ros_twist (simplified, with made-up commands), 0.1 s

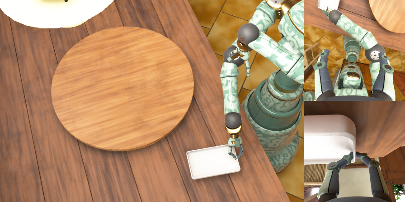R 451 191 820, 21 61 -77, -94 33 0, 0, tips 0 -4 95, 0 4 96. L 358 -5 1183, 0 0 -100, 0 -100 0, 83, tips 0 50 96, 0 -49 97. Camera 973 507 2318, -21 -43 -88, -86 51 -4

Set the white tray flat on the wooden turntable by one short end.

right_twist: {linear: {x: 0.026, y: -0.061, z: 0.126}, angular: {x: 0.00, y: 0.00, z: 0.00}}
right_gripper: {position: 0.000}
right_thumb: {thumb_x: 0.000, thumb_y: 0.000, thumb_z: 0.000}
right_index: {index_x: 0.000, index_y: 0.000, index_z: 0.000}
left_twist: {linear: {x: 0.000, y: 0.000, z: 0.000}, angular: {x: 0.00, y: 0.00, z: 0.00}}
left_gripper: {position: 0.083}
left_thumb: {thumb_x: 0.000, thumb_y: 0.000, thumb_z: 0.000}
left_index: {index_x: 0.000, index_y: 0.000, index_z: 0.000}
